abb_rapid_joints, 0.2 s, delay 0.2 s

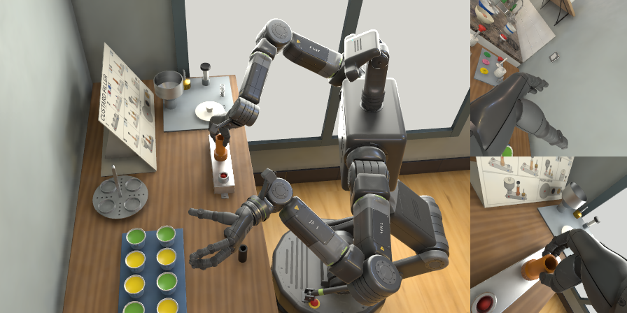R joints 122 4 -109 92 88 -97 129, 488 -5 124, 0 0 -100, 69 -72 0, 26, tips 12 26 124, 24 66 125, 6 67 125, -10 43 56, -22 42 51. L joints 3 91 29 119 18 -81 159, 476 559 399, 98 19 2, 19 -98 3, 96, tips 15 12 123, 21 -106 124, 4 -106 125, -13 -107 122, -28 -104 102. Torso joints 228. Base. Camera 342 1149 1302, 6 -68 -73, -99 -10 1
T_ROB_R: MoveAbsJ [122.4,4.1,-108.6,92.4,87.7,-97.1,128.8], vmax, fine, tool0;
T_ROB_R: g_MoveTo 25.8;
T_ROB_R: Set_thumb [12.4,25.8,123.9];
T_ROB_R: Set_index [24.2,66.1,124.8];
T_ROB_R: Set_middle [5.6,67.0,125.2];
T_ROB_R: Set_ring [-9.8,42.7,55.6];
T_ROB_R: Set_little [-21.7,41.7,50.6];
T_ROB_L: MoveAbsJ [3.5,90.8,28.7,119.5,18.0,-80.9,159.4], vmax, fine, tool0;
T_ROB_L: g_MoveTo 96.0;
T_ROB_L: Set_thumb [15.1,12.0,123.1];
T_ROB_L: Set_index [21.1,-105.7,124.2];
T_ROB_L: Set_middle [4.0,-106.2,125.3];
T_ROB_L: Set_ring [-12.5,-106.9,121.5];
T_ROB_L: Set_little [-28.1,-104.4,102.2];
Set_torso [227.6];
Set_base [0.0,0.0,0.0];

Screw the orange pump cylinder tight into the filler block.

T_ROB_R: MoveAbsJ [122.5,4.4,-108.5,92.9,87.2,-96.6,127.7], vmax, fine, tool0;
T_ROB_R: g_MoveTo 33.9;
T_ROB_R: Set_thumb [12.2,19.4,124.0];
T_ROB_R: Set_index [24.4,72.3,124.9];
T_ROB_R: Set_middle [5.0,72.9,125.2];
T_ROB_R: Set_ring [-9.9,42.5,55.6];
T_ROB_R: Set_little [-21.2,41.3,51.5];
T_ROB_L: MoveAbsJ [3.4,90.9,28.6,119.4,18.0,-80.9,159.5], vmax, fine, tool0;
T_ROB_L: Set_thumb [15.0,11.9,123.1];
Set_base [-0.2,-0.2,0.0];
